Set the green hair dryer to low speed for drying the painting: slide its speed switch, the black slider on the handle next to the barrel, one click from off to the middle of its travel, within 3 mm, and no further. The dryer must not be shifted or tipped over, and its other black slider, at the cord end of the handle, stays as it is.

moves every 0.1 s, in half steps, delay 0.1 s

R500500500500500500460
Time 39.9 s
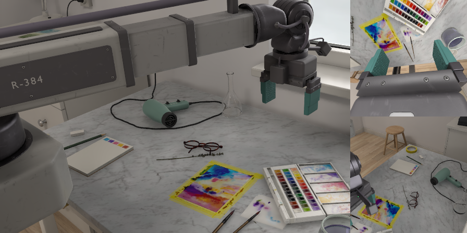C526 R549601453500600500567500426094e526552443

R491500514500496500460
R476500539500488502460
R461500567500480502500
R447500589501474504500
R440500601501470504460
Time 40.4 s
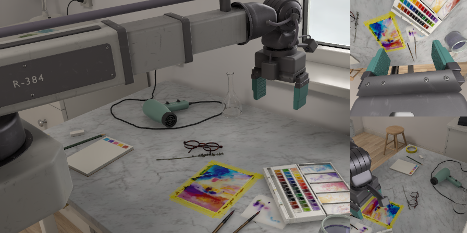C526 R544601462499600500574501433084e523552449

R437500606501468506460
R437500606501468506460
R437500606501470504460
R437500604501470504460
R437500604501468504466
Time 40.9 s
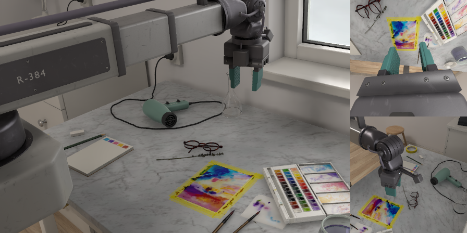C526 R530601488496600499589503454039e513552471

R439500603501468506500
R439500603501468506500
R439500603501468506500
R439500603501468506500
R440500601501470506500
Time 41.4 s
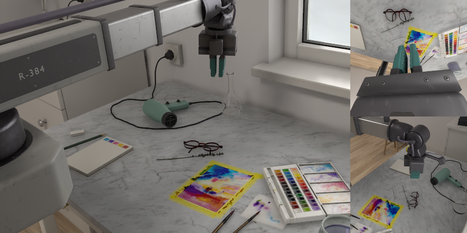C526 R515601514492600498598507480009e503552494

R440500601501470504500
R440500601501470504500
R440500601501468504500
R440500601501468506500
R440500599501468506500
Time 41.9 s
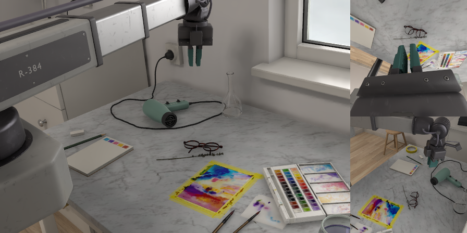C526 R500601539490599496599511507009e493552518

R440500599501470506500
R440500601501470504500
R440500601501470504500
R442498599501468504500
R444498594501470506500
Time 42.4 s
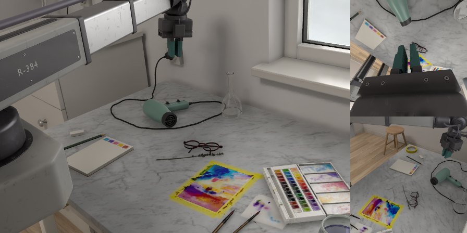C526 R486601564487599493594514532009e483553542

R448498591503472505500
R457500576503476503500
R467500557500482502500
R481500533500490502500
R491500514
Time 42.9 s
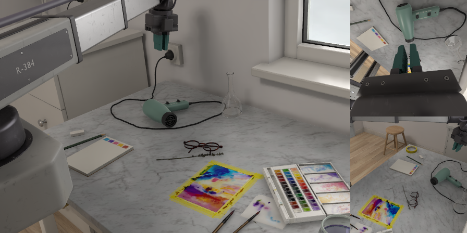C526 R476600582486599491585517551009e474552562

hold
hold
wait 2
R500508500e500508500
R500520500e500520500
R500534500e500534500
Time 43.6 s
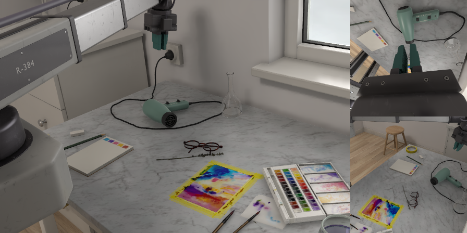C526 R475601583486599491584517551009e473553564

R500546500e500542500
R500556500e498548500
R500562500e498550499
R500562500e498550500
R500564500e498550500
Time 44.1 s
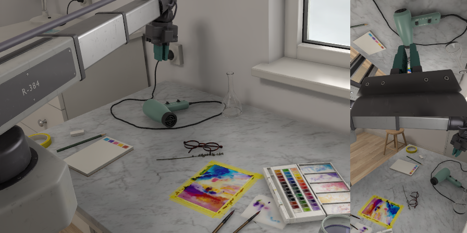C526 R475611583486599492584516551009e473563564

R500562500e500548500
R500564500e500548500
R500562500e500550500
R500562500e500550500
R500562500e500548500
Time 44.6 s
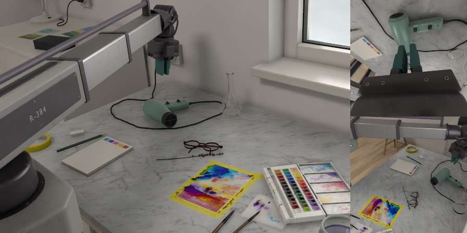C526 R475624583486599492584516551009e473576564

R500562500e500548500
R500562500e500550500
R500560500e500548500
R500556500e500548502
R500546500e503546503
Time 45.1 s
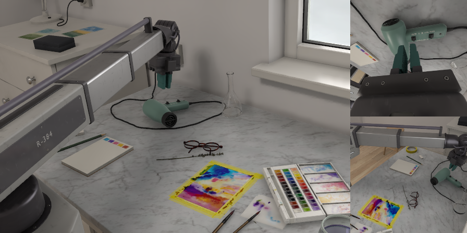C526 R475636583486599492584516551009e473588564

R500530500e502530501
hold
hold
hold
hold
